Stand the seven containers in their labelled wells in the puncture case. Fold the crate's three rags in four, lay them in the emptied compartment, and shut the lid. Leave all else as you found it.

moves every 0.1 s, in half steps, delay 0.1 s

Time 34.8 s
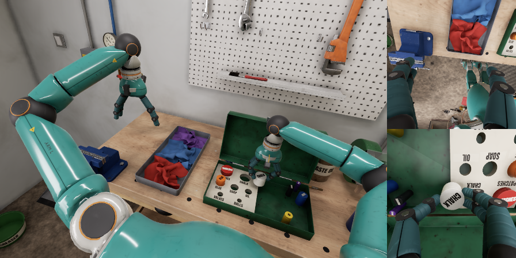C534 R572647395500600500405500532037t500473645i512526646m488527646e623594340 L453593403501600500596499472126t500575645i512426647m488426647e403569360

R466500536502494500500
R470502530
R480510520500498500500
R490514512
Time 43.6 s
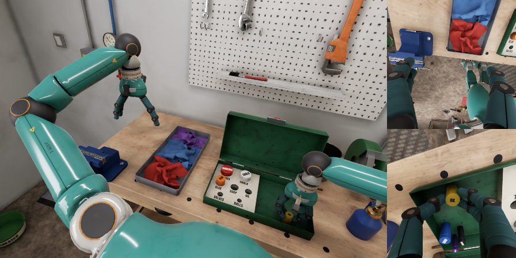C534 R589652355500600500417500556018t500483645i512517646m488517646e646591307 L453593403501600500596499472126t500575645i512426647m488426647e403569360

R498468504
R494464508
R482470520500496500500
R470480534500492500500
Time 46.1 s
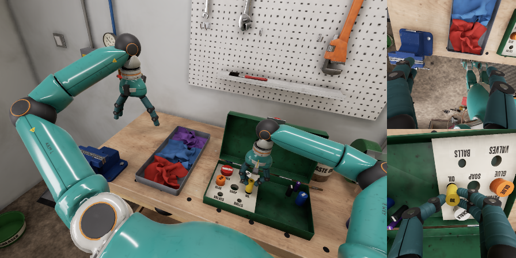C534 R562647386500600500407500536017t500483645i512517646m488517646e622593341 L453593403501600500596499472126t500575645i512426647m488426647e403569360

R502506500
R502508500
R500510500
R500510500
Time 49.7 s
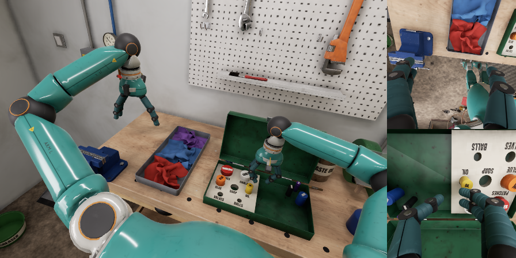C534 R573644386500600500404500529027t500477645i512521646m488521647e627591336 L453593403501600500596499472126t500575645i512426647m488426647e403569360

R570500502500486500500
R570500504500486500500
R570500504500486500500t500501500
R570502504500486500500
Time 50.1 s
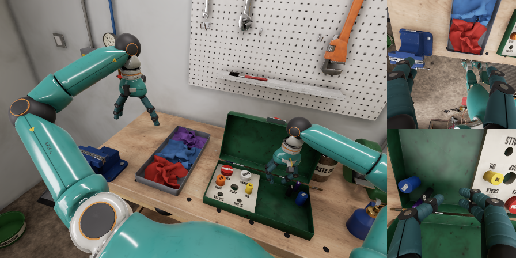C534 R588644387499600500402499519027t500477645i512521646m488521647e634592328 L453593403501600500596499472126t500575645i512426647m488426647e403569360

R568504502500484498500
R562508502500486498500
R544524502500492500500
R522538502500496500500e506510494
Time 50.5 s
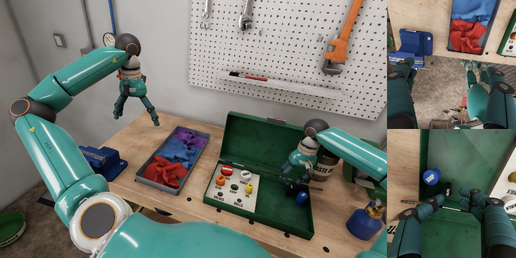C534 R603645387500600500400500508026t500478645i512521646m488521647e639593322 L453593403501600500596499472126t500575645i512426647m488426647e403569360

R508538500e504508496
R500530500
R500522500
R500514500
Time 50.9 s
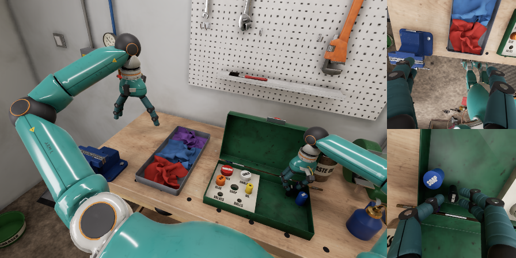C534 R604653388500600500400500507026t500478645i512521646m488521647e640596321 L453593403501600500596499472126t500575645i512426647m488426647e403569360

hold
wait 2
Rt500504500i500496500m500495500
hold
Rt500504500i500496500m500495500
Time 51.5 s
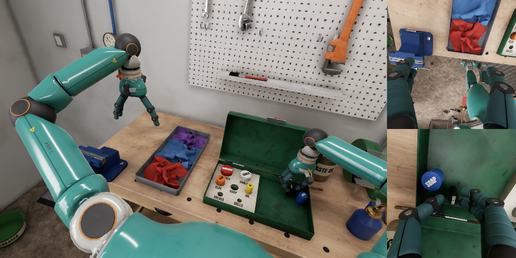C534 R604654388500600500400500507024t500479645i512521646m488520647e640596321 L453593403501600500596499472126t500575645i512426647m488426647e403569360

Rt500504500i500496500m500495500
Rt500504500i500496500m500495500
Rt500504500i500496500m500495500
Rt500499500i500495500m500500499
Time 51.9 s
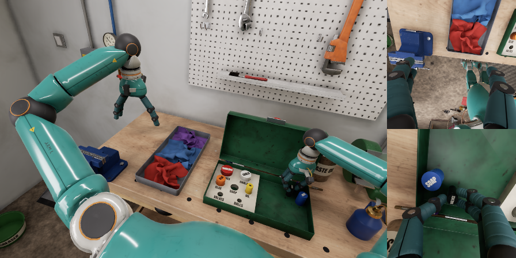C534 R604654388500600500400500507014t500484645i512516646m488514647e640596321 L453593403501600500596499472126t500575645i512426647m488426647e403569360

Rt500501500i500499500m500498499
Rt500505498i500498499m500496498
Rt500508497i500498498m500494498
Ri500497498
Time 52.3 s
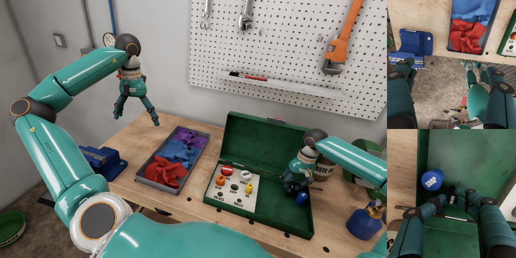C534 R604654388500600500400500507013t500484646i512514647m488514647e640596321 L453593403501600500596499472126t500575645i512426647m488426647e403569360

Ri500496499
hold
Ri500496499
hold
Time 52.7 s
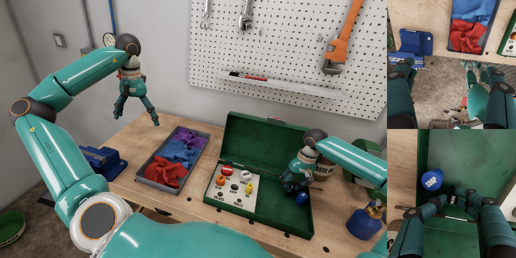C534 R604654388500600500400500507012t500485645i512514646m488513647e640596321 L453593403501600500596499472126t500575645i512426647m488426647e403569360

R500498500
R500494500
R500488500
R500480500
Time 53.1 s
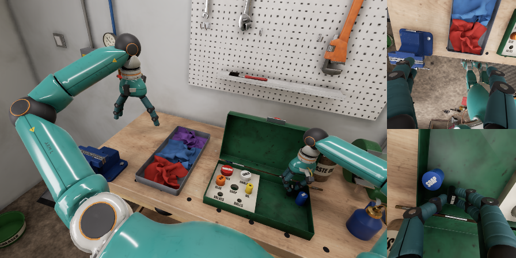C534 R604653387500600500400500507012t500485645i512514646m488513647e640596321 L453593403501600500596499472126t500575645i512426647m488426647e403569360

R500470500
R500462500
R498454500
R496446500
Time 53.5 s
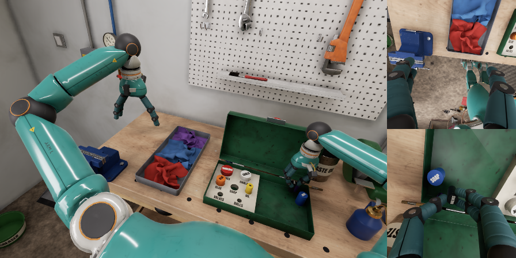C534 R604646387500600500400500507012t500485645i512514646m488513647e640594321 L453593403501600500596499472126t500575645i512426647m488426647e403569360

R482454500
R458472498500502500500
R442486496500504500500
R438494494e482488522
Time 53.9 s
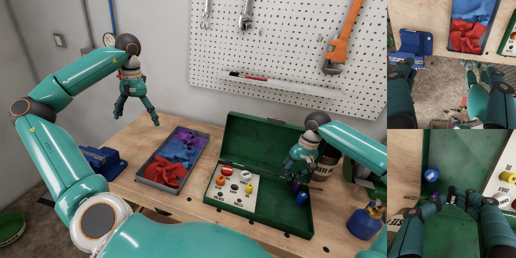C534 R600638387500600500400500508012t500485645i512514646m488513647e638590323 L453593403501600500596499472126t500575645i512426647m488426647e403569360

R436498494500502500500
R436500494500504500500
R434502494
R436500494500502502500
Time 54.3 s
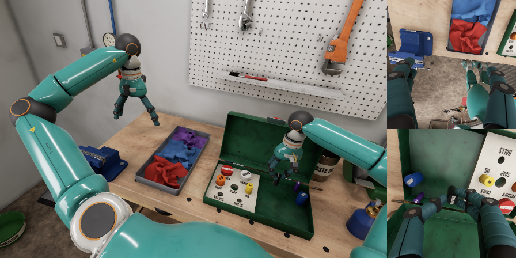C534 R584637386500600500401500511012t500485645i512514646m488513647e633589328 L453593403501600500596499472126t500575645i512426647m488426647e403569360

R436500494500504502500
R438500494
R436500494500502500500
R436500494500504500500
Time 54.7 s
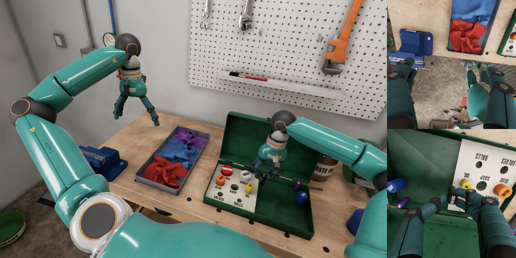C534 R570637385500600500401500513012t500485645i512514646m488513647e628589335 L453593403501600500596499472126t500575645i512426647m488426647e403569360

R436500494e462490530
R436498496500504502500
R438498496
R438500494500502500500
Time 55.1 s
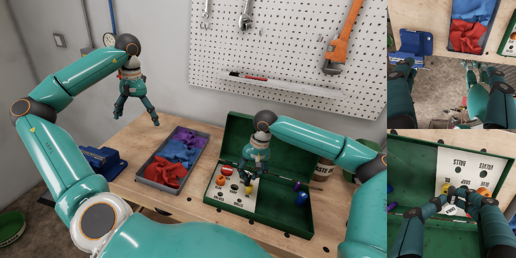C534 R557637384500600500401500515012t500485645i512514646m488513647e620588342 L453593403501600500596499472126t500575645i512426647m488426647e403569360

R436500494500504500500
R436500494
R438502494500502500500
R442506496500502500500
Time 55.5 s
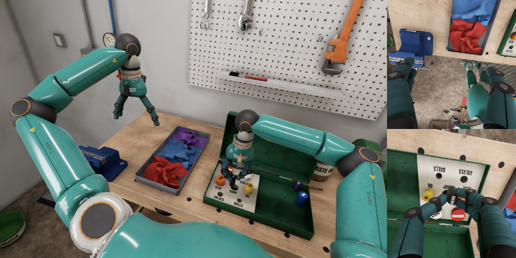C534 R541637382500600500402500518012t500485645i512514646m488513647e610587348 L453593403501600500596499472126t500575645i512426647m488426647e403569360

R456516496500502502500
R478530498
R494536500e496512504
R500532500
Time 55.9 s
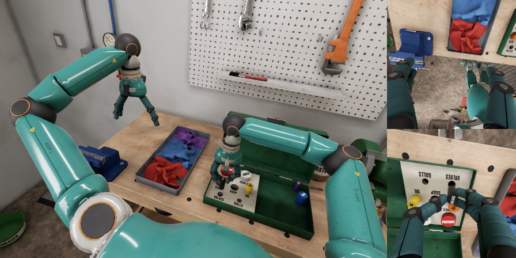C534 R533642382500600500402500519012t500485645i512514646m488513647e603589352 L453593403501600500596499472126t500575645i512426647m488426647e403569360

R500522500500500500500
R500516498
R500508500
Rt500505498i500495498m500495499
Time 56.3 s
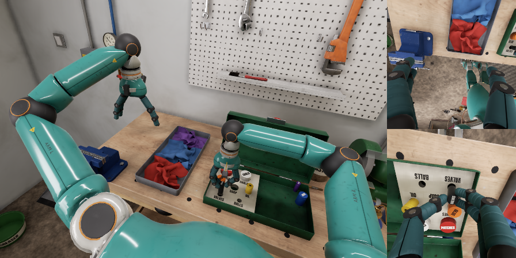C534 R533647381500600500402500519012t500485645i512514646m488513647e603591352 L453593403501600500596499472126t500575645i512426647m488426647e403569360

hold
hold
R500500500
R500502498
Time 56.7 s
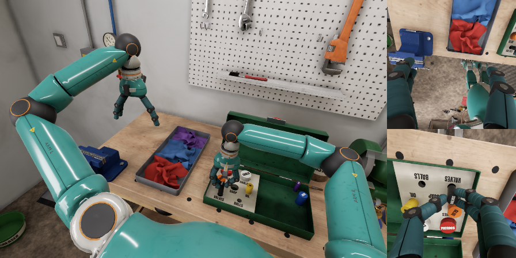C534 R533647382500600500402500519012t500485645i512514646m488513647e603591352 L453593403501600500596499472126t500575645i512426647m488426647e403569360

R500506498
R500508498
R500508498
R500508500
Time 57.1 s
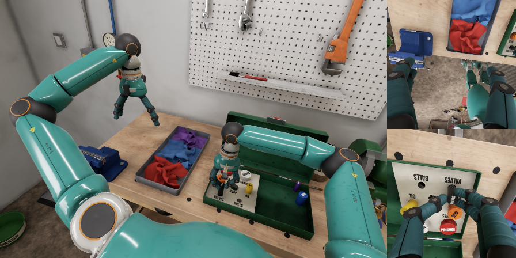C534 R533648381500600500402500519012t500485645i512514646m488513647e603592352 L453593403501600500596499472126t500575645i512426647m488426647e403569360

R500510500
R500510500
R500510500
R500510500
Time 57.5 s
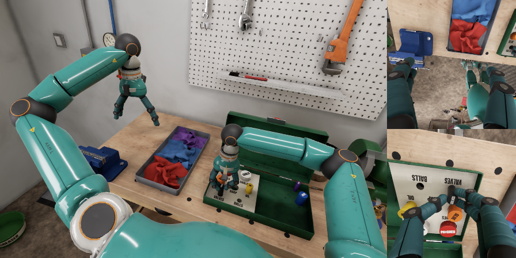C534 R534650381500600500402500519012t500485645i512513646m488513647e603593352 L453593403501600500596499472126t500575645i512426647m488426647e403569360

R500498500t500507498m500494498
hold
hold
hold
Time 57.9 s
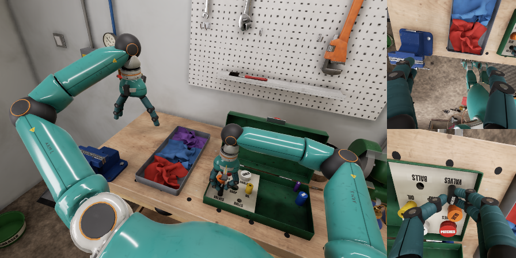C534 R534650381500600500402500519011t500485645i512513646m488513647e603593352 L453593403501600500596499472126t500575645i512426647m488426647e403569360

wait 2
Rt500505498i500496499m500495498
R500498500
R500496500502500500500
R502496500
R502498500504500500500
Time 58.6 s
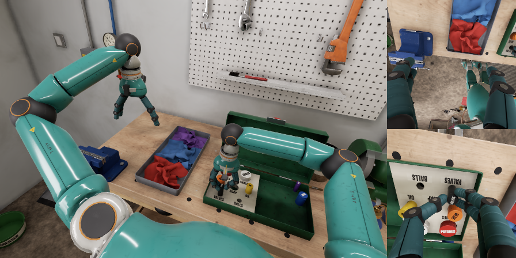C534 R534649381500600501402500519012t500485645i512513646m488513647e603593352 L453593403501600500596499472126t500575645i512426647m488426647e403569360

R500498500506500498500
hold
R500500500
hold
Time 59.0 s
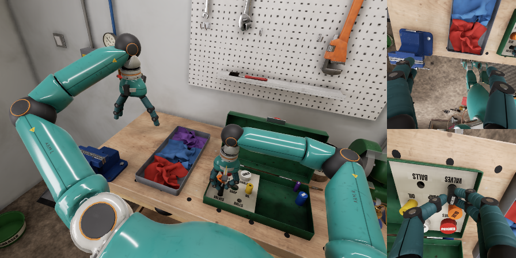C534 R534649381500600504402500519012t500485645i512513646m488513647e604592352 L453593403501600500596499472126t500575645i512426647m488426647e403569360

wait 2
R500502500
R500506500
R500510500
R500510500
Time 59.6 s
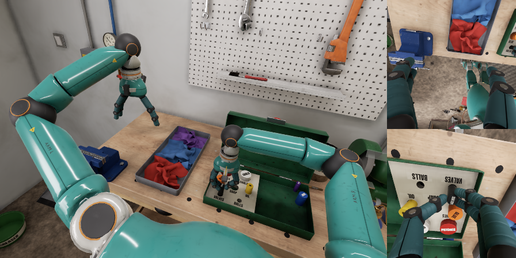C534 R534650381501600504402500519012t500485645i512513646m488513647e604593352 L453593403501600500596499472126t500575645i512426647m488426647e403569360

R500510500
R500510500
R500510500
R500510500
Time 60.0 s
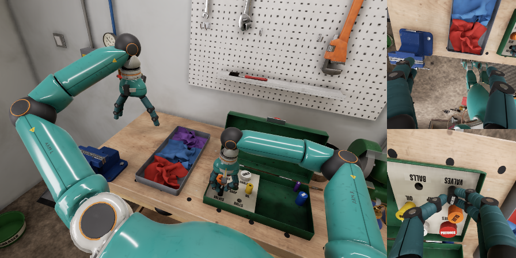C534 R534652381501600503402500519012t500485645i512513646m488513647e604594352 L453593403501600500596499472126t500575645i512426647m488426647e403569360

R500510500
R500508500
R500506500
hold
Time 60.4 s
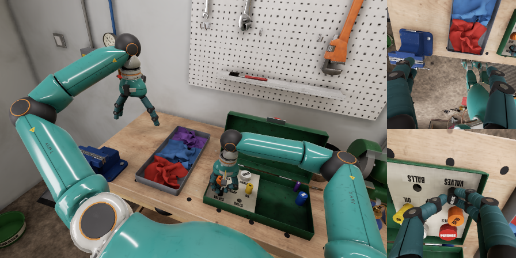C534 R534654382501600504402500519012t500485645i512513646m488513647e604595352 L453593403501600500596499472126t500575645i512426647m488426647e403569360

hold
Rt500504499i500497499m500496499
Rt500501500i500499500m500499500
Rt500499500i500501500m500501500
Rt500498500i500502500m500502500
Rt500497500i500504500m500503500
Rt500496500i500504500m500504500
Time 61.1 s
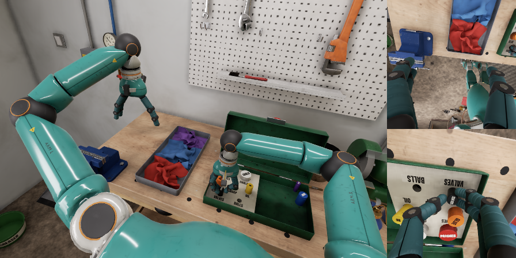C534 R534654381501600504402500519014t500483646i512514646m488514647e604595352 L453593403501600500596499472126t500575645i512426647m488426647e403569360

Rm500504500
Rt500499500i500502500m500504500
Rm500502500
Ri500501500
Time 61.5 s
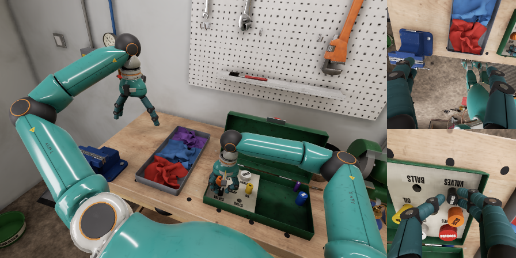C534 R534654381501600504402500519022t500480646i512518646m488519647e604595352 L453593403501600500596499472126t500575645i512426647m488426647e403569360

Ri500501500
Rt500499500
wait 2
R500496500
R500492500
R500482500
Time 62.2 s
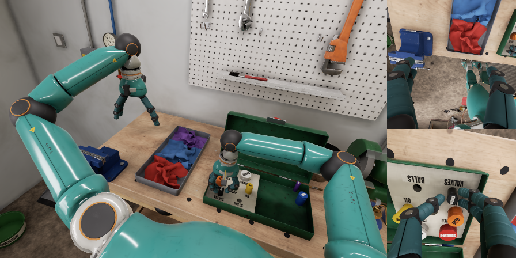C534 R534654381501600504402500519023t500479646i512519646m488520647e604595352 L453593403501600500596499472126t500575645i512426647m488426647e403569360

R502472500
R504462502
R512458500500498500500i500501500m500501499
R530470498500488500500
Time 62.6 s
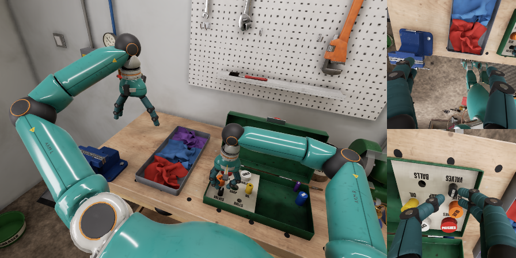C534 R534647382500600504402500519023t500479646i512519646m488520647e604592352 L453593403501600500596499472126t500575645i512426647m488426647e403569360

R550486498500478500500t500499500i500502500
R564494498498472500500i500501500m500501500
R570498498498470500500t500498500i500501500m500502500e554498468
R570500498500470498500i500501500
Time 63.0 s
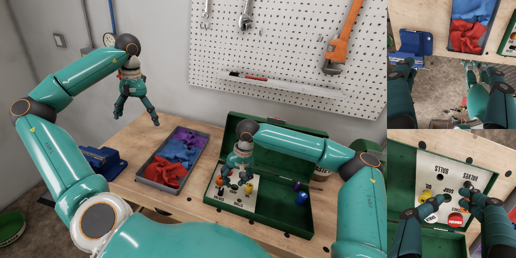C534 R546644381500600503400500502025t500478646i512521646m488520646e612591347 L453593403501600500596499472126t500575645i512426647m488426647e403569360

R570500498500470498500i500502500
R570500498498470500500t500499500
R570502498498470500500t500499500m500501500
R572502498500470498500t500499500i500501500
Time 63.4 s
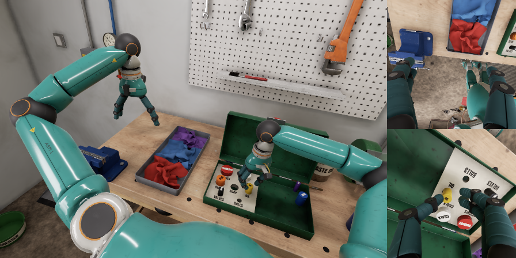C534 R562644381499600502402500479029t500477646i512522647m488522646e624592339 L453593403501600500596499472126t500575645i512426647m488426647e403569360

R570500498500470498500t500498500i500501500m500502500
R570500498498470498500i500501500
R570500498498468498500i500502500m500502500
R570500498498468500500t500499500e532496458
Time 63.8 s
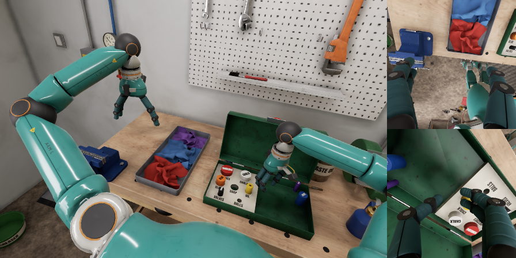C534 R577644380499600502410500457032t500475646i512524647m488524646e633593330 L453593403501600500596499472126t500575645i512426647m488426647e403569360

R570500498500470500500t500499500i500502500m500502500
R570500498500470498500t500499500m500501500
R570502498500470498500t500498500m500501500
R570500500498470498500i500501500m500501500
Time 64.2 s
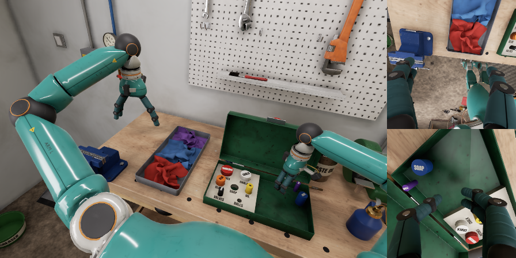C534 R593644379499600501422500437035t500474646i512525647m488525646e639593321 L453593403501600500596499472126t500575645i512426647m488426647e403569360

R570500500498470498500i500501500m500502500
R564504498500470500500t500499500i500501500
R556510498500474500500m500501500
R538526498500484498500
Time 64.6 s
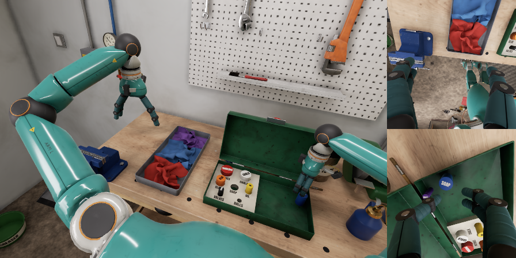C534 R608644379499600500438500421037t500472646i512526647m488527646e644593314 L453593403501600500596499472126t500575645i512426647m488426647e403569360

R518540500
R506540500e502508498
R500530500
R500520500500500500500
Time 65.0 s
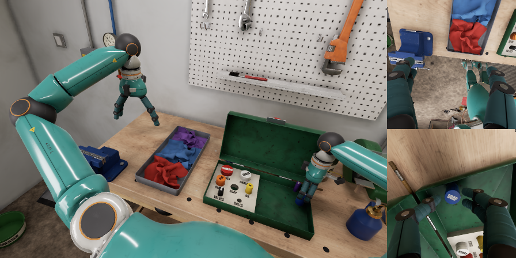C534 R612652379500600500442500418038t500472646i512527647m488527646e645596311 L453593403501600500596499472126t500575645i512426647m488426647e403569360

R500514500
R500506500
hold
hold
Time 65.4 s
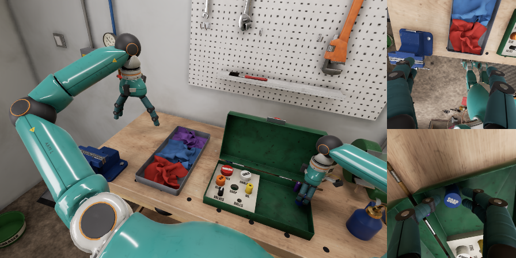C534 R612654379500600500442500418038t500472646i512527647m488527646e645597311 L453593403501600500596499472126t500575645i512426647m488426647e403569360

Rt500506500i500495500m500495500
hold
Rt500506500i500495500m500495500
Rt500506500i500495500m500495500
Rt500506500i500495500m500495500
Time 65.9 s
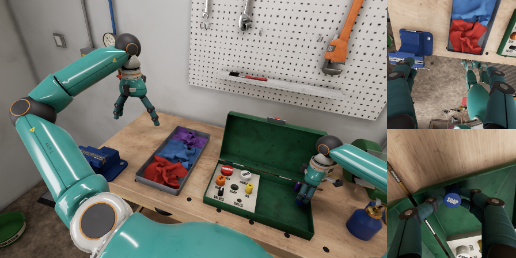C534 R612654379500600500442500418027t500478646i512522647m488522646e645597311 L453593403501600500596499472126t500575645i512426647m488426647e403569360

Rt500501500i500495500m500500501
Rt500504498i500498499m500498499
Rt500507497i500496498m500495498
Rt500509497i500495498m500494498
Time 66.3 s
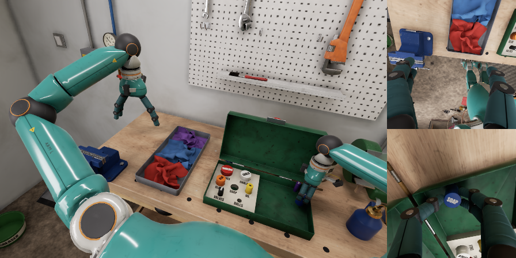C534 R612654379500600500442500418024t500479646i512520647m488521647e645597311 L453593403501600500596499472126t500575645i512426647m488426647e403569360

Rt500506498m500495499
Rt500506498
hold
Rm500495498
Rt500507498
hold
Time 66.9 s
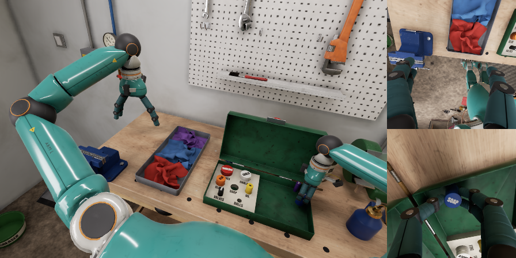C534 R612654379500600500442500418023t500480645i512520647m488521647e645597311 L453593403501600500596499472126t500575645i512426647m488426647e403569360

R500498500
R500494500i500494498m500494498
R500488500
R500480500
